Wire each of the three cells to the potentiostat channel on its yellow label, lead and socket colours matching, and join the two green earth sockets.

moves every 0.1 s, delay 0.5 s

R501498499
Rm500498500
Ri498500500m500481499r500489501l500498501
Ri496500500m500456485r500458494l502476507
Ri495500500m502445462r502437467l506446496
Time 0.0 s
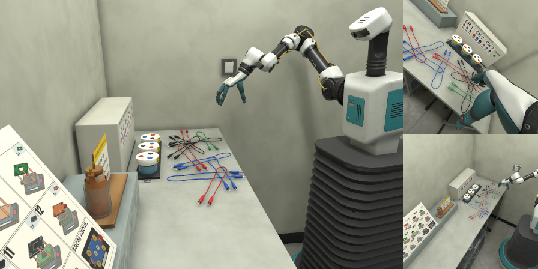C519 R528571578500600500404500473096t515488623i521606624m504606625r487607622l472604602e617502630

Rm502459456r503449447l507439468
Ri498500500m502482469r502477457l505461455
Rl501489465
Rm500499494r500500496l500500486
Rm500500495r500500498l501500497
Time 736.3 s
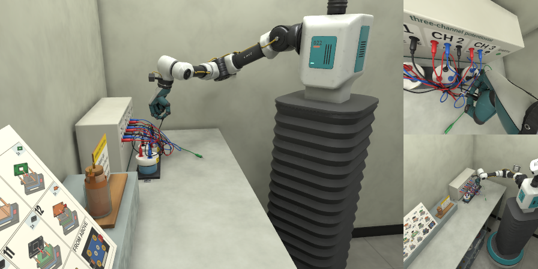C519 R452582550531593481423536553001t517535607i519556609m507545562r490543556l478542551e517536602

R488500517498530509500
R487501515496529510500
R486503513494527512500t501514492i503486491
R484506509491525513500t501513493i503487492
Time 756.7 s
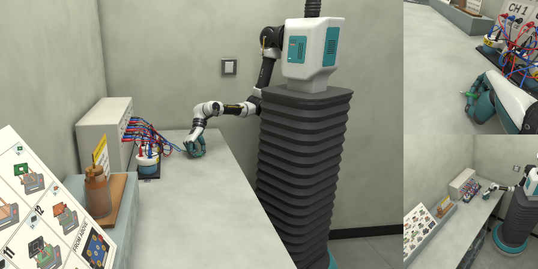C519 R490625545527592471427500432000t517536605i519555607m506543565r490541558l479540552e564583614

R482466517506522485500t503518489i501483488m500501501r500501500
R480475520506525486500t504520487i504482487
R479479520506526487500t503517490i503485490m501500500
R480482519506526488500t502512494i502489494m500500499r500501499l500500499
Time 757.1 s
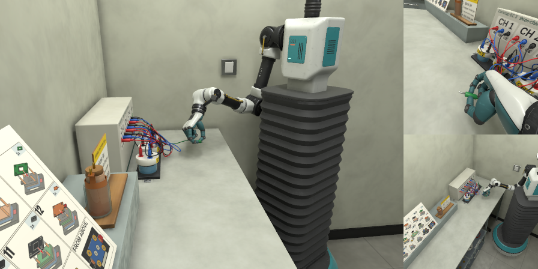C519 R489607546529591471423504436000t518535606i522555608m506544562r490542556l478541551e561583614

R480484519505527489500t501511495i502490494
R480486519505527491500
R480487519504527492500i500489493m500500501l501500501
R480488519503528492500t502511494r500499501
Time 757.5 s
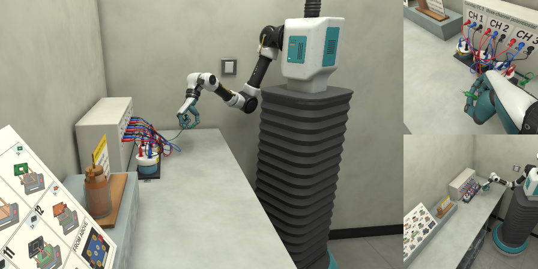C519 R480593554538586466409528469000t519535606i519555608m507545562r490543556l478542551e547579617

R480489519503529492500
R480489518502529493500
R481490516501528494500
R481491516501529495500
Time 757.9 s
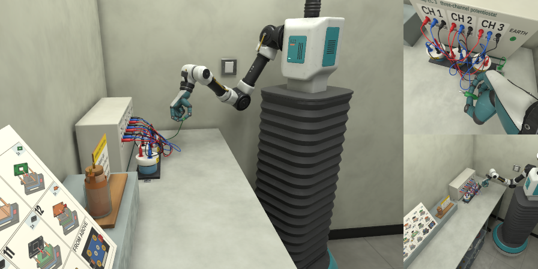C519 R472587562535583457409542507000t518535606i520555608m506545562r490544555l478542550e539575618

R481492516500529496500
R480493515500529496500
R480494514499529496500
R480496513498529497500
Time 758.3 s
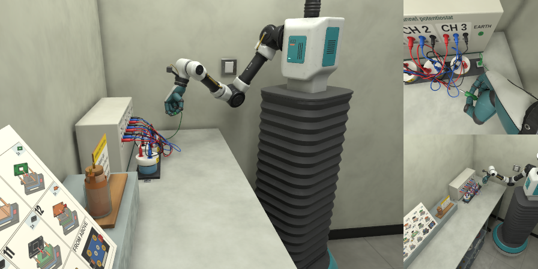C519 R463584569525581448423549540000t519535606i519555608m506545562r490543556l478542551e534572619

R479497513497529498500
R478499512495529498500
R476502511494529498500
R475507507492526498500t502513493i503488491
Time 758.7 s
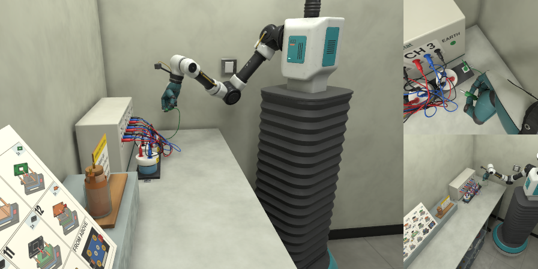C519 R453581576505580440453555569000t519535606i519555608m506545563r490543556l478542551e527567619

R472511503491523499500t501512494i502489492
R471515500494515500500t501514493i503487491
R474515497t502517491i503484489
R482511497t502519489i502482487
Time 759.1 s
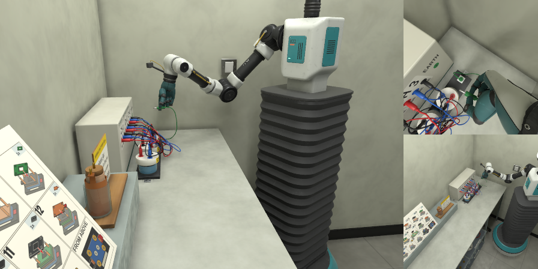C519 R442581581482576438487561578000t519535606i519555608m506545563r490543556l478542551e523564618

R490505498t503521487i504481485
R497501499i504481486
Rt502516491i503485490m500500499r499501499l500500499
Rt502512494i503488493
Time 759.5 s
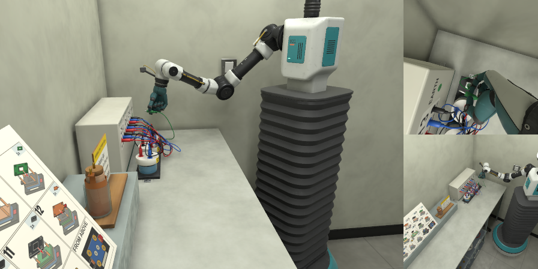C519 R431586582469571437505567574000t519535606i520555608m506545563r490543556l478542551e520561616

Rt502510495i502490494
hold
Rt501510495l500500501
R501498500499500500500
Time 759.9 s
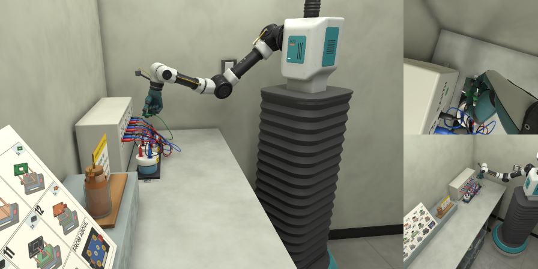C519 R426589581468571437504567574000t519536606i519555608m506545563r490543556l478542551e517559612

Ri500489493m500500501r500499500
hold
hold
hold
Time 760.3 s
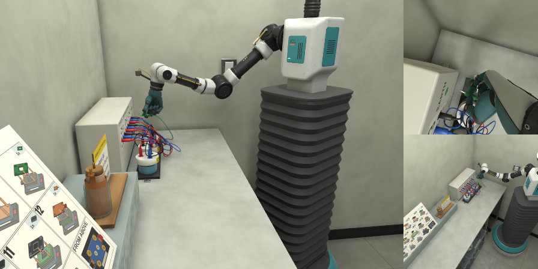C519 R427589581468571437504567574000t519535606i521555608m506545562r489544555l478542550e518559612

R499497499501496497500
R496496498501491495500
R494495497501489494500
R494496498502489493500
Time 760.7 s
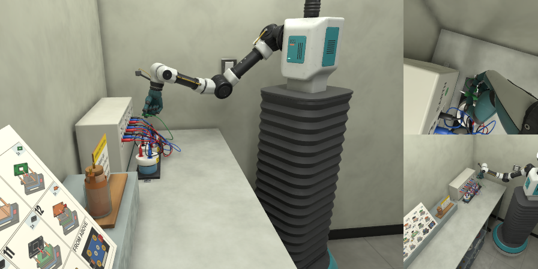C519 R426589581468571436504568573000t519535606i521555608m506545562r489543555l477542551e517559612

R496496498501491495500
R498496498501494497500
R500497499501497498500
hold
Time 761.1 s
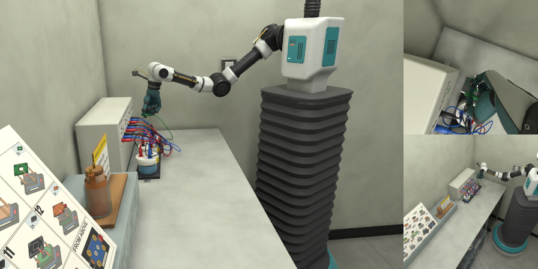C519 R425589581479573435501567574000t519535606i521555608m506545563r489543555l477542551e513554609

R502498500500500500500
hold
hold
hold
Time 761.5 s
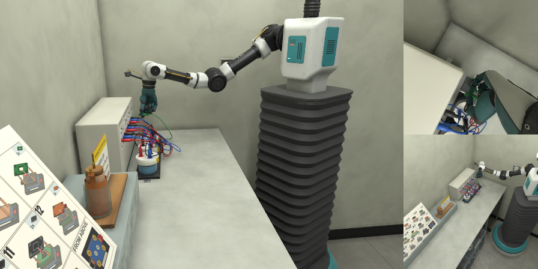C519 R423588580490575434498566575000t519535606i521555608m506545563r489543555l477542551e510549606

hold
R503498500
hold
hold
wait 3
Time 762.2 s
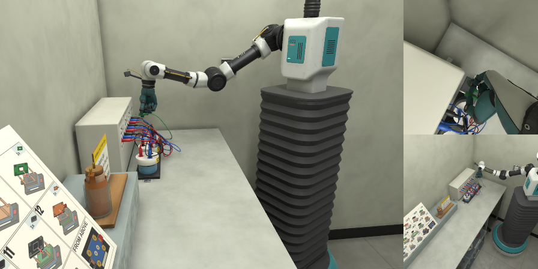C519 R423588580490575434498566575000t519535606i521555608m506545563r489543555l477542551e509548605

R507498501t502510495i500489492
R512498501
R514498502
R513497502t502511495i498488492
R509497501
hold
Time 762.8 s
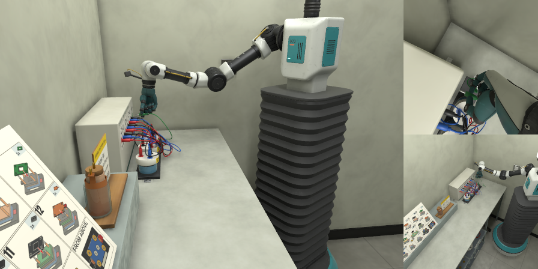C519 R424588580490575434498566575000t519535606i521555608m506545563r489543555l477542551e510549605

Rt503511495i501490494
hold
hold
hold
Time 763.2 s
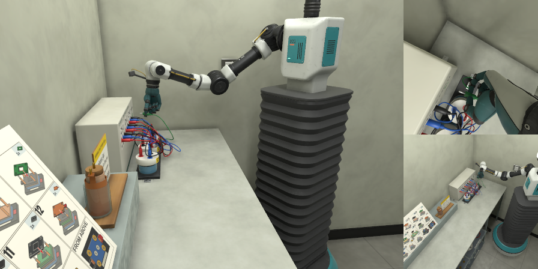C519 R429588581490575434498566575000t519535606i520555608m506545563r489543555l477542551e513554609

R502498500
hold
R500498500500498502500
R497498499499497504500
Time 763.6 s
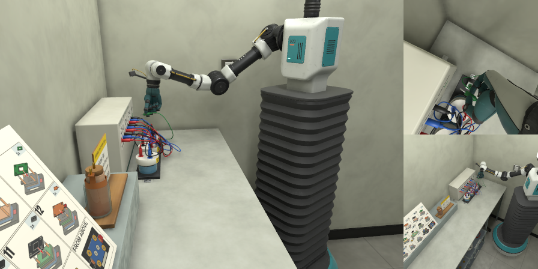C519 R429588581490575434498566575000t521535606i519555608m506545563r489543555l477542551e513554609

R496499499499497505500
R497499499500497504500t500510495i502490493
R497498500500496504500
R497498499499496504500
R496498499499496505500
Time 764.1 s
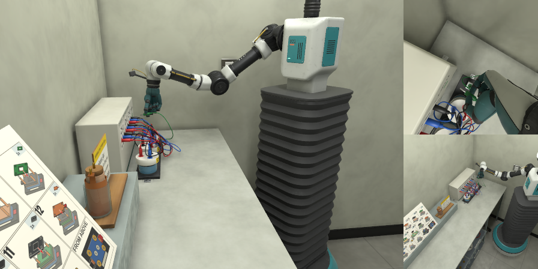C519 R429588581490575434496566575000t521535606i519555608m506545563r489543555l477542551e513554610

R496498499499496505500
R496498499500497505500
R497499499500497504500
R497499499499497504500
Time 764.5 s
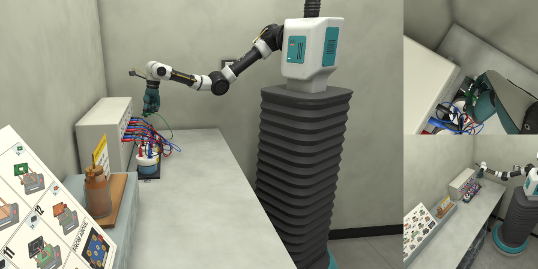C519 R427588581489574433489566574000t521535606i519555608m506545563r489543555l477542551e513554610

R497499500499498503500
R497498500500499502500
R497498499
R497498498
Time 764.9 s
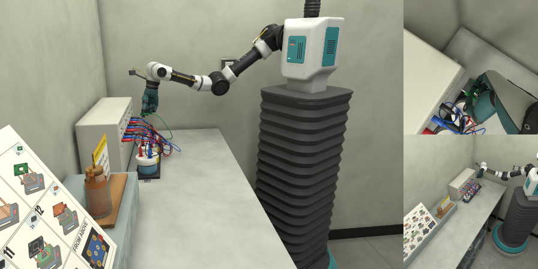C519 R424588580487572432479565573000t521535606i519555608m506545563r489543555l477542551e514555611

R497498499
R497497499
R498498500500500500500t499510496i502489493
R498498500
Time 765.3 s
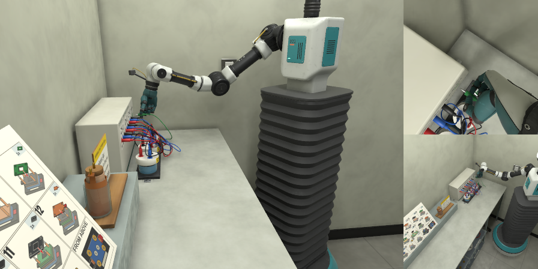C519 R422589580487571431475565572000t521535606i519555608m506545563r489543555l477542551e514554611

R498497500
Rt501512493i500486489
Rt502515492i500484487
Rt502517490i501482485
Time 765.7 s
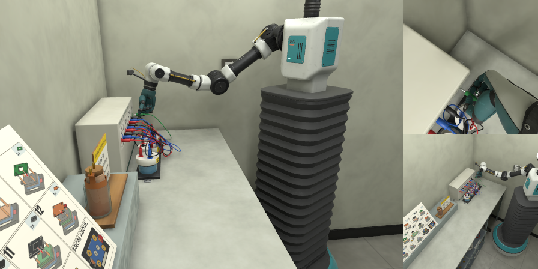C519 R420589580487571431475565572000t520535606i519555608m506545563r489543555l477542551e512553610

Rt503519488i504481485
Rt502517491i504483488
Rt502519489i504481486
Rt503522486i506478482
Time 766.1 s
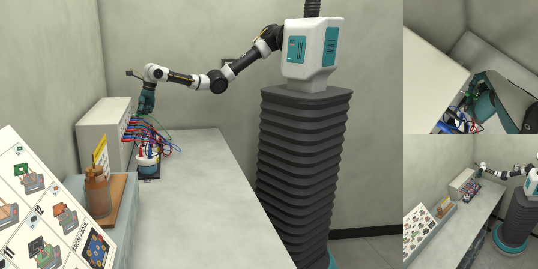C519 R420589580487571431476565572000t518535606i520555608m506545563r489543555l477542551e512552609

R500497499
R499497499
hold
hold
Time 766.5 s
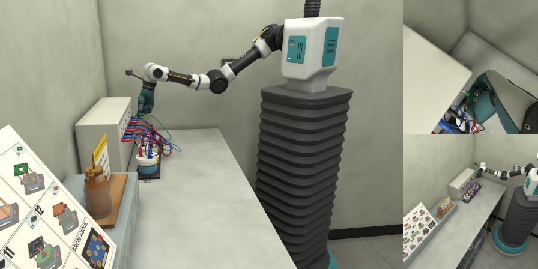C519 R419589580487571431475565572000t519536606i519555608m506545563r489543555l477542551e512552609

hold
hold
hold
R501496500
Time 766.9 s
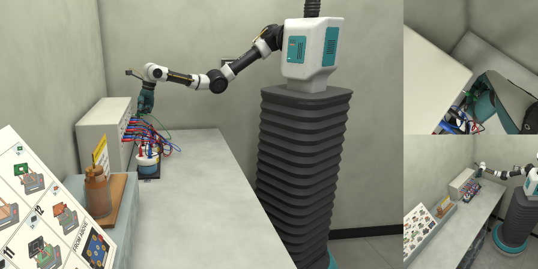C519 R419589580487571431475565572000t519536606i519555608m506545563r489543555l477542551e511552608

R501495500
R501494500
R501494501
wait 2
R500496500
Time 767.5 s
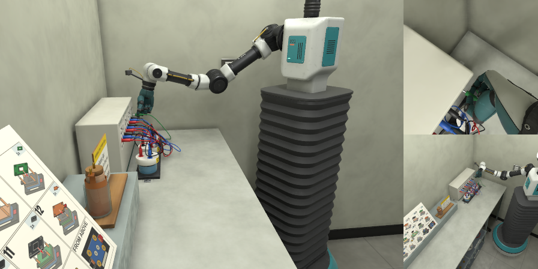C519 R419589580487571431475565572000t519536606i519555608m506545563r489543555l477542551e511552608

hold
hold
hold
R501495500
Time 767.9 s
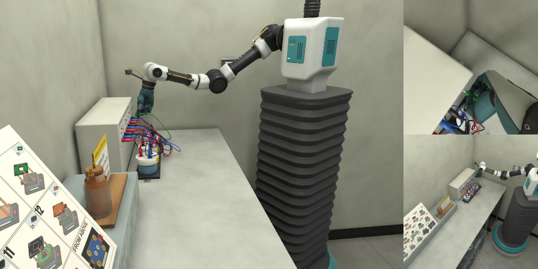C519 R419588580488571431476565572000t520536606i519556608m506545563r489543555l477542551e511551609

R502496501
R502497500
R502499500
R502500500
R502501500
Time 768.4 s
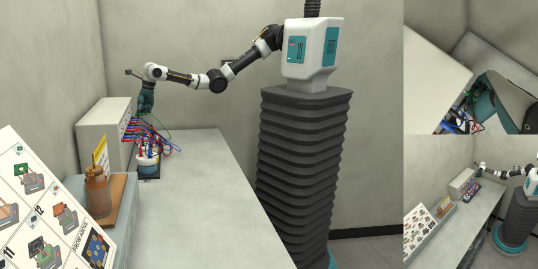C519 R419588580488571431476565572000t520536606i519556608m506545563r489543555l477542551e511551608

R502501499t501520488i505479482
R501501499t500516491i504482486m500500499r500501499l501500499
Rt499511494i503486489m500500498
Rt500508496i503488491m500500499
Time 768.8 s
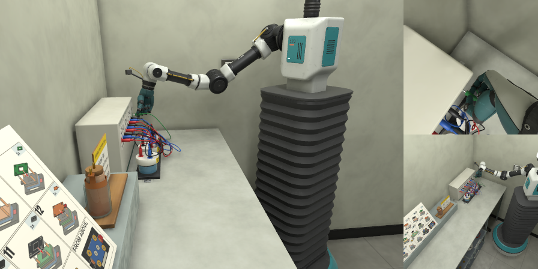C519 R419588580487571431475565572000t520536606i519556608m506545563r489543555l477542551e511552609

R501499499t501511495i503486490
Rt500509496i502489492m500500501l500500501
R501498499r500500501
Rt501512494i503487490
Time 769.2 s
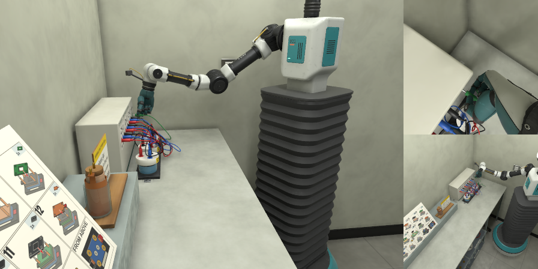C519 R419589580487571431475565572000t519536606i519555608m506545562r489543555l477542551e512552608

Rt501514493i501484488
Rt501517491i502482486
Rt502519490i504481485
Rt503521488i505479483
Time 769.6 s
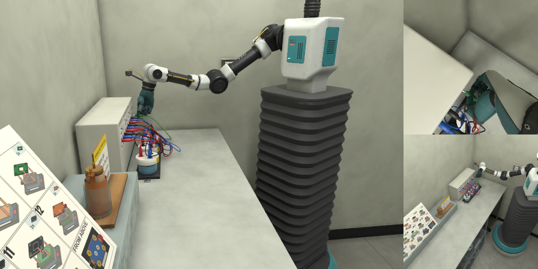C519 R419590580487571431475565572000t518535606i520555608m506545562r490544555l478542550e512552608

Rt503522487i505478482
hold
hold
R502497500
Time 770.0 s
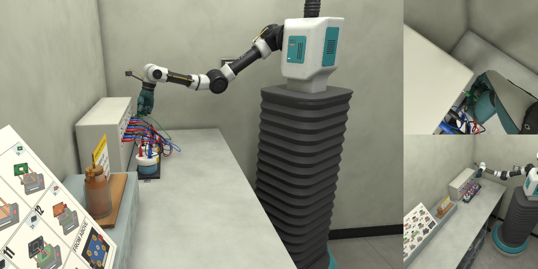C519 R419590579487571431475565572000t518535606i519555608m506545562r490544556l477542551e512552608

R502496500
R501495500
R501495500t502517490i505481485
Rt501513494i503485489r500500499l501500499
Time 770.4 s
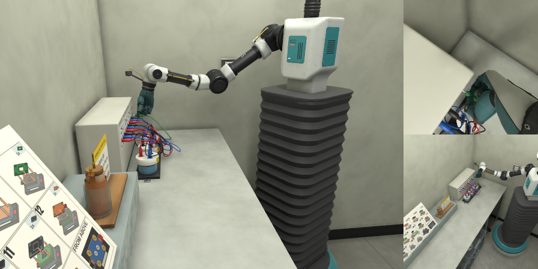C519 R419590579487571431475565572000t518536606i519555608m506545562r490544556l477542551e512552608

Rt501515492i504483487l501500500
Rt502517490i505481485
Rt502519489i505479483
R501497500t503522487i506478481
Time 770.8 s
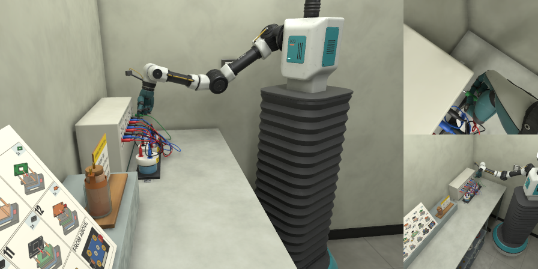C519 R419589580487571431475565572000t518536606i519555608m506545562r490544556l477542551e511552608

hold
Rt502521487
hold
hold
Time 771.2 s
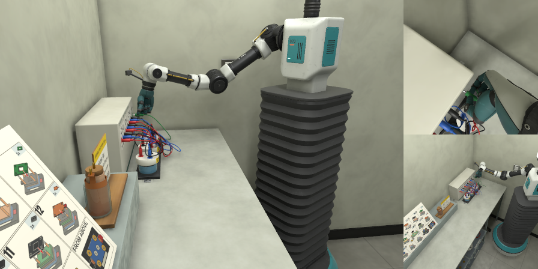C519 R419589580487571431476565572000t519536606i519555608m506545562r490544555l478542550e511552608

R501497500
R499497500
R496497499
R495496499
R494496499
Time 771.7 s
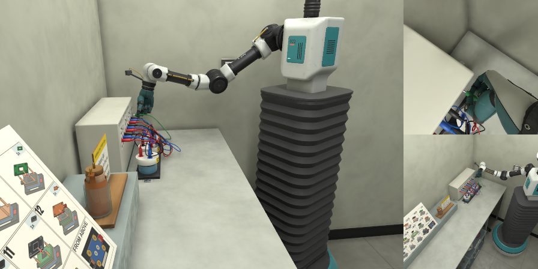C519 R419589580487571431475565572000t519536606i519555608m506545562r490544555l478542550e511551608

R494497498
R494496498
R493496497
R492496497
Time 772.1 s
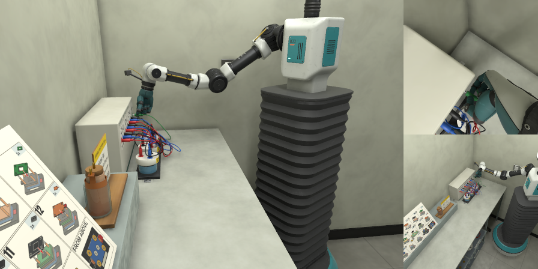C519 R418589580488571431476565572000t518536606i519556608m506545562r490544555l478542550e511551608

R491495497t504522485i505478483r500500501
R491495496
R490495496
R489495495
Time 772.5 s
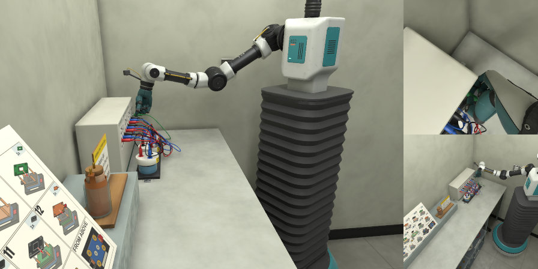C519 R417589579488571431476565572000t517536606i519556608m506545562r490544555l478542550e509548606

R500499499500500500500
R501499499500499501500
hold
hold
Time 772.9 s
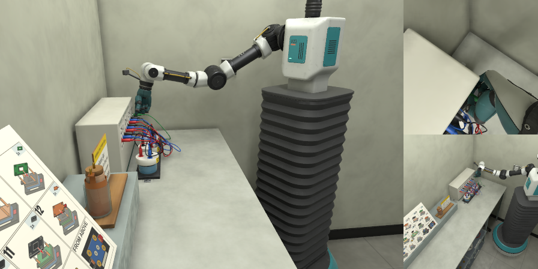C519 R416588579488572431476565572000t516536606i519556608m506545562r490544556l478542551e508547605

hold
R499499498500500500500
hold
hold
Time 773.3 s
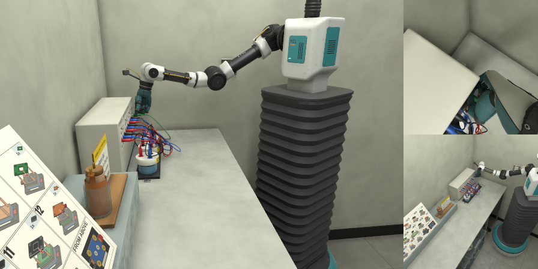C519 R416588579487572431476565572000t516536606i519556608m506545562r490544556l478542551e509547605

R499497499500499501500
R500497499
R501496499
R501495499
hold
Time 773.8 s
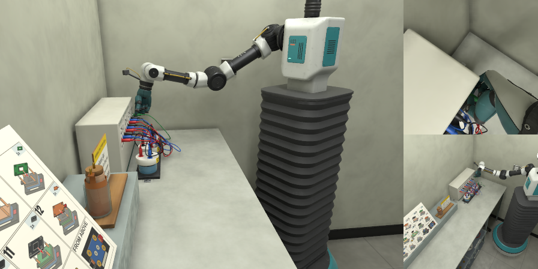C519 R416588579487572431476565572000t516536606i519556608m506545562r490544556l478542551e509548605

R499495498
R498494498
R497494497
R495494497
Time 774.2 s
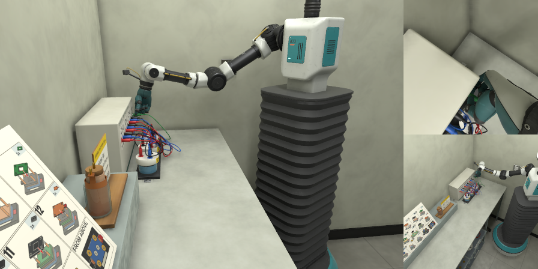C519 R416588579487572431476565572000t516536606i519556609m506545562r490544556l478542551e509548606

R494494497
R493494496
R492493496
R491493495
